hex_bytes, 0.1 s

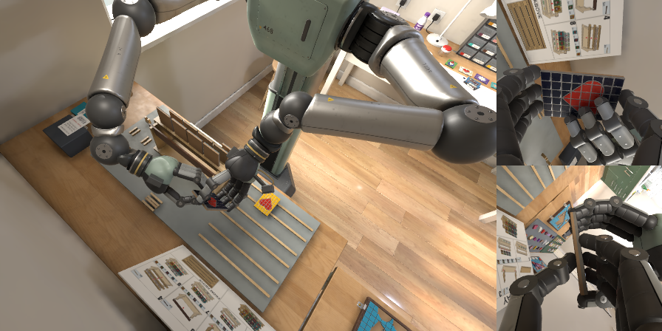R -52 572 240, 87 40 -27, 48 -63 61, 1, tips 0 -10 144, 23 9 146, 0 9 146, -23 9 146. L -22 574 229, -58 60 -55, -54 -79 -30, 87, tips 0 55 145, 23 -50 147, 0 -50 147, -23 -50 147. Base. Camera 1742, 9 86 50, 99 -11 0

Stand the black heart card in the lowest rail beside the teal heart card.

80F7F97EF800800800FFF8008008008008008008008008008008008008068007E28008008004318008238008007DD8008007DD8008007DD800800800800
